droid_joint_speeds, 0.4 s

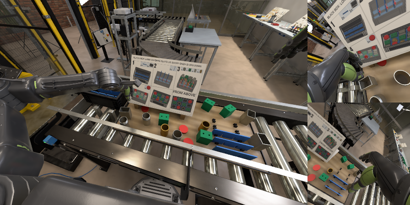R joints 138 64 -90 107 -82 98 -136, 403 -293 436, 0 0 -100, 100 0 0, 96, tips 15 -12 123, 21 106 124, 4 106 125, -13 107 122, -28 104 102. L joints 94 58 -96 120 54 -72 74, 496 225 150, 3 -1 -100, -99 -10 -3, 17, tips 15 -31 124, 24 -63 125, 6 -63 125, -10 -40 66, -21 -39 60. Torso joints 462. Base. Head 10 47. Camera 101 14 557, 67 12 -73, 17 -98 0

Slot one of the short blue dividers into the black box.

[0.00, 0.01, 0.00, 0.01, 0.00, 0.00, 0.01, 0.00, 0.000, 0.000, 0.000, 0.000, 0.000, 0.000, 0.000, 0.000, 0.000, 0.000, 0.000, 0.000, 0.000, 0.000, 0.000, 0.02, -0.69, 0.05, 0.20, 0.00, -0.68, 0.89, 0.82, 0.000, 0.000, 0.000, 0.000, 0.000, 0.000, 0.000, 0.000, 0.000, 0.000, 0.000, 0.000, 0.000, 0.000, 0.000, 0.004, 0.000, 0.000, 0.000, 0.00, 0.00]
